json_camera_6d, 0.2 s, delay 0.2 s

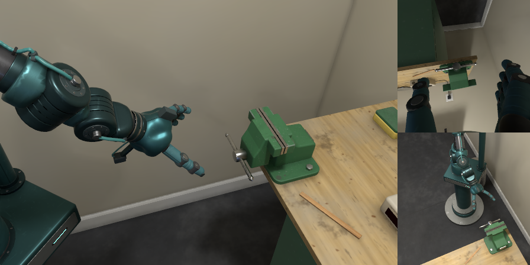R -29 24 839, 63 22 74, -35 -77 53, 126, tips 0 -76 145, 35 74 147, 12 74 147, -12 74 147, -35 74 147. Camera 1619, 2 -72 -70
{"arm": {"position": [-0.029, 0.024, 0.839], "rotation": [-0.687, 0.600, 0.409, -0.354, -0.769, 0.533], "gripper": 0.126, "thumb": [0.000, -0.076, 0.145], "index": [0.035, 0.074, 0.147], "middle": [0.012, 0.074, 0.147], "ring": [-0.012, 0.074, 0.147], "little": [-0.035, 0.074, 0.147]}}

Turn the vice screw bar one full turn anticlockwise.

{"arm": {"position": [-0.012, -0.010, 0.897], "rotation": [-0.462, 0.760, 0.457, -0.560, -0.650, 0.513], "gripper": 0.126, "thumb": [0.000, -0.076, 0.145], "index": [0.035, 0.074, 0.147], "middle": [0.012, 0.074, 0.147], "ring": [-0.012, 0.074, 0.147], "little": [-0.035, 0.074, 0.147]}}
